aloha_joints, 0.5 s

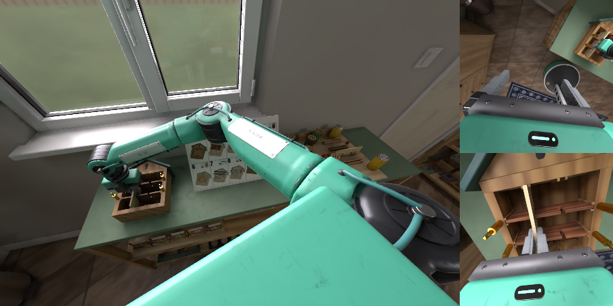R joints 84 -7 -104 67 -90 75 -89, 577 162 78, 0 0 -100, -28 -96 0, 5. L joints -12 119 22 98 119 -94 17, 491 507 442, 0 0 -100, 0 -100 0, 110. Torso joints 646. Base. Head -28 48. Camera 125 -34 656, 59 -32 -74, -48 -88 0
[-0.209, 2.075, 0.389, 1.702, 2.078, -1.639, 0.302, 1.00, 1.468, -0.121, -1.815, 1.178, -1.578, 1.310, -1.547, 0.05, 0.646, 0.000, 0.000, 0.000, -0.497, 0.835]

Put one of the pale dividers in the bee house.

[-0.209, 2.076, 0.389, 1.702, 2.079, -1.639, 0.303, 1.00, 1.449, -0.126, -1.827, 1.164, -1.589, 1.296, -1.550, 0.00, 0.646, 0.000, 0.000, 0.000, -0.496, 0.835]
